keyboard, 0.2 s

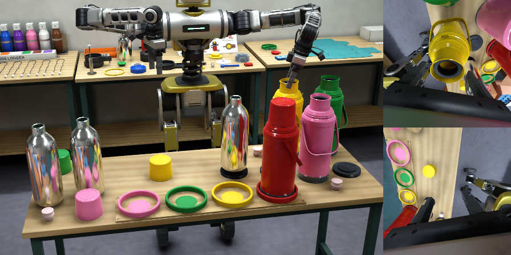R -148 565 1814, 0 100 0, -44 0 90, 68. L 387 639 1862, -29 96 6, -19 0 -98, 96. Base. Camera 973, -1 41 91, 100 1 0

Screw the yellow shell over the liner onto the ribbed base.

L> f12
